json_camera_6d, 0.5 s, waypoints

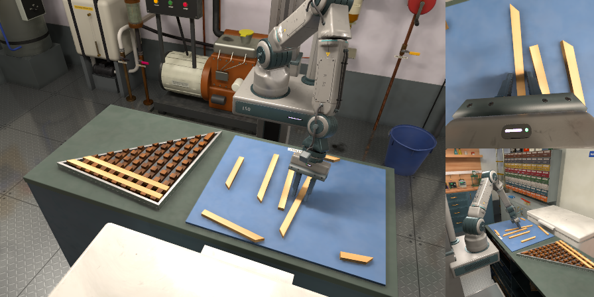R 240 143 1027, -21 93 31, -87 -32 38, 30. Base. Camera 791, 0 -77 -63
{"arm": {"position": [0.240, 0.143, 1.027], "rotation": [-0.448, 0.187, -0.874, -0.869, -0.320, 0.377], "gripper": 0.030}, "base": [0.000, 0.000, 0.000]}

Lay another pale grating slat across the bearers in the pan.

{"arm": {"position": [0.239, 0.144, 1.028], "rotation": [-0.448, 0.187, -0.874, -0.869, -0.320, 0.377], "gripper": 0.000}, "base": [0.000, 0.000, 0.000]}
